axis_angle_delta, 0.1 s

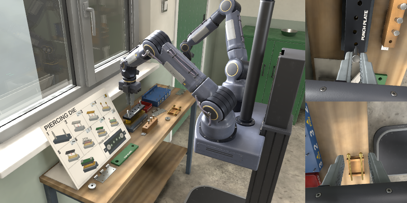R 401 -339 172, 0 0 -100, -100 1 0, 40. L 561 42 159, 0 0 -100, -100 1 0, 12. Base. Camera -135 1178 862, 39 -79 -46, -89 -45 1

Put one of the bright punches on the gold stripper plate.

right position: 0.0 0.0 0.0; rotation: -1.00 0.08 -0.01 0.1
left position: 0.0 0.0 -0.2; rotation: -0.32 -0.94 -0.11 0.1; gripper: 0.1
base: 0.0 0.0 0.0
